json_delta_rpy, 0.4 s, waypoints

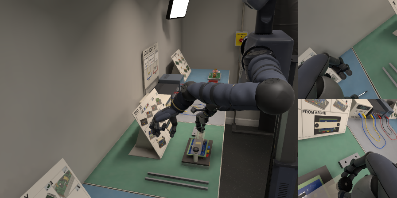R 317 -104 103, 1 0 -100, 52 -86 0, 24, tips 14 27 124, 23 65 125, 6 66 125, -10 43 56, -22 42 51. L 409 359 312, 0 0 -100, -100 0 0, 40, tips 15 -19 124, 24 -74 125, 6 -75 125, -10 -40 66, -21 -39 60. Base. Camera 170 1248 822, 30 -88 -36, -95 -30 -5

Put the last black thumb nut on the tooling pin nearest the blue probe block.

{"right": {"position": {"x": 0.2, "y": 2.3, "z": 0.3}, "rotation": {"roll": -0.2, "pitch": -0.2, "yaw": -13.0}, "grip": 0.09, "thumb": {"thumb_x": 4.0, "thumb_y": 14.8, "thumb_z": -3.0}, "index": {"index_x": -1.0, "index_y": -7.3, "index_z": -1.9}, "middle": {"middle_x": -0.2, "middle_y": -7.2, "middle_z": -2.7}, "ring": {"ring_x": -0.1, "ring_y": 0.3, "ring_z": -0.1}, "little": {"little_x": 0.7, "little_y": -0.8, "little_z": 0.2}}, "left": {"position": {"x": 0.3, "y": -0.3, "z": -0.1}, "thumb": {"thumb_x": -0.1, "thumb_y": -0.1, "thumb_z": 0.0}, "index": {"index_x": -0.1, "index_y": -0.3, "index_z": 0.0}, "middle": {"middle_x": 0.2, "middle_y": -0.1, "middle_z": -0.1}, "ring": {"ring_x": -0.1, "ring_y": -0.1, "ring_z": -0.1}, "little": {"little_x": 0.4, "little_y": 0.0, "little_z": 0.1}}, "base": {"forward": -0.2, "left": 0.1, "turn_left": 0.0}}
